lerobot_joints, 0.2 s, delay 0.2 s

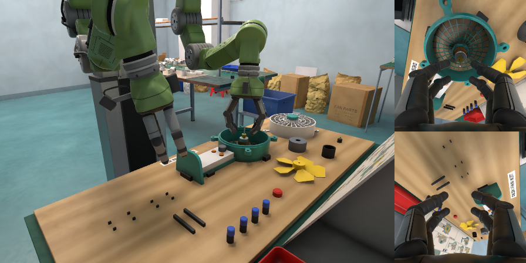R joints 12 -23 69 66 144 136 -28, 483 -219 142, 13 22 -97, -87 49 0, 43, tips 18 -30 147, 18 29 146, -18 29 146, -18 -30 146. L joints -15 -25 55 80 141 129 1, 436 73 90, 8 -15 -99, 86 50 -1, 37, tips 19 27 147, 18 -27 147, -18 -26 147, -18 26 146. Torso joints 764. Base. Camera 853 -475 351, -70 61 -37, 67 75 -2
{"right_j1.pos": 11.8, "right_j2.pos": -23.1, "right_j3.pos": 69.4, "right_j4.pos": 65.6, "right_j5.pos": 143.8, "right_j6.pos": 135.8, "right_j7.pos": -28.5, "right_grip.pos": 34, "right_thumb_x.pos": 18.4, "right_thumb_y.pos": -29.8, "right_thumb_z.pos": 146.8, "right_index_x.pos": 18.4, "right_index_y.pos": 29.3, "right_index_z.pos": 146.5, "right_middle_x.pos": -18.4, "right_middle_y.pos": 29.5, "right_middle_z.pos": 146.3, "right_ring_x.pos": -18.4, "right_ring_y.pos": -30.1, "right_ring_z.pos": 146.4, "left_j1.pos": -14.5, "left_j2.pos": -24.5, "left_j3.pos": 54.6, "left_j4.pos": 79.6, "left_j5.pos": 141.1, "left_j6.pos": 128.8, "left_j7.pos": 0.7, "left_grip.pos": 29, "left_thumb_x.pos": 18.6, "left_thumb_y.pos": 26.6, "left_thumb_z.pos": 146.8, "left_index_x.pos": 18.4, "left_index_y.pos": -26.5, "left_index_z.pos": 146.6, "left_middle_x.pos": -18.4, "left_middle_y.pos": -26.1, "left_middle_z.pos": 146.7, "left_ring_x.pos": -18.4, "left_ring_y.pos": 26.2, "left_ring_z.pos": 146.5, "t1.pos": 764.3, "forward.pos": 0.0, "left.pos": 0.0, "turn_left.pos": 0.0}

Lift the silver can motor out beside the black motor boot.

{"right_j1.pos": 11.8, "right_j2.pos": -23.0, "right_j3.pos": 69.4, "right_j4.pos": 65.5, "right_j5.pos": 143.8, "right_j6.pos": 135.8, "right_j7.pos": -28.5, "right_grip.pos": 35, "right_thumb_x.pos": 18.4, "right_thumb_y.pos": -30.2, "right_thumb_z.pos": 146.8, "right_index_x.pos": 18.4, "right_index_y.pos": 30.1, "right_index_z.pos": 146.5, "right_middle_x.pos": -18.4, "right_middle_y.pos": 30.1, "right_middle_z.pos": 146.5, "right_ring_x.pos": -18.4, "right_ring_y.pos": -30.6, "right_ring_z.pos": 146.6, "left_j1.pos": -14.7, "left_j2.pos": -24.1, "left_j3.pos": 52.4, "left_j4.pos": 80.0, "left_j5.pos": 142.8, "left_j6.pos": 125.9, "left_j7.pos": 2.4, "left_grip.pos": 30, "left_thumb_x.pos": 18.6, "left_thumb_y.pos": 26.1, "left_thumb_z.pos": 146.9, "left_index_x.pos": 18.4, "left_index_y.pos": -26.9, "left_index_z.pos": 146.7, "left_middle_x.pos": -18.4, "left_middle_y.pos": -26.5, "left_middle_z.pos": 146.8, "left_ring_x.pos": -18.4, "left_ring_y.pos": 26.1, "left_ring_z.pos": 146.5, "t1.pos": 764.3, "forward.pos": 0.1, "left.pos": 0.1, "turn_left.pos": 0.0}
